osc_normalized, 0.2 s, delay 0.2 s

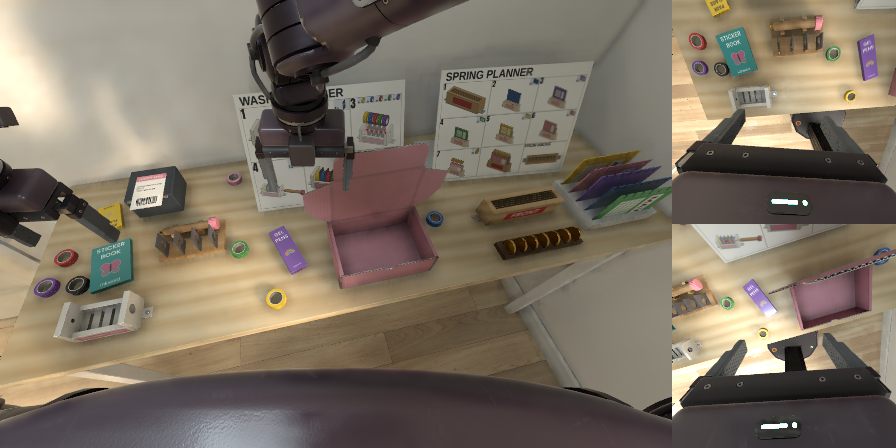R 441 46 296, 0 0 -100, 0 -100 0, 110. L 344 400 284, 4 -1 -100, 5 -100 2, 110. Base. Head 0 56. Camera 125 3 642, 56 0 -83, 0 -100 0

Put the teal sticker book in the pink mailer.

[0.000, 0.000, 0.000, 0.000, 0.000, 0.000, -1.00, 0.027, 0.138, -0.024, -0.024, -0.074, 0.098, -1.00, 0.000, 0.000, 0.000, 0.000, 0.000]
